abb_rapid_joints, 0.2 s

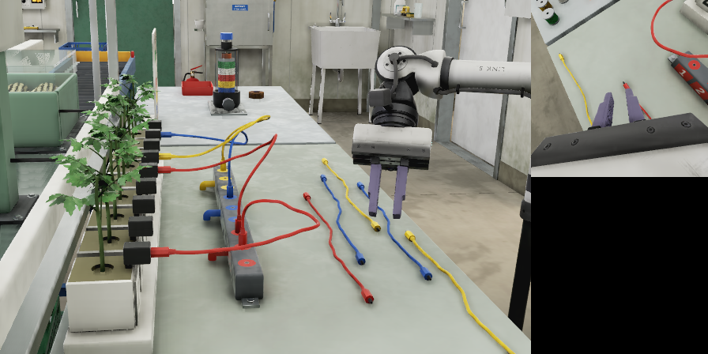R joints -70 92 91 117 127 96 -100, 749 200 124, 36 51 -78, 81 -58 0, 22. Torso joints 673. Base. Camera 1233 958 432, -35 -89 -29, -93 36 2
MoveAbsJ [-69.8,92.0,90.7,117.0,126.8,96.3,-100.1], vmax, fine, tool0;
g_MoveTo 22.4;
Set_torso [673.1];
Set_base [0.0,0.0,0.0];

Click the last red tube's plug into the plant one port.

MoveAbsJ [-61.4,92.4,98.2,108.9,125.1,101.9,-118.7], vmax, fine, tool0;
Set_base [-0.1,0.0,0.0];
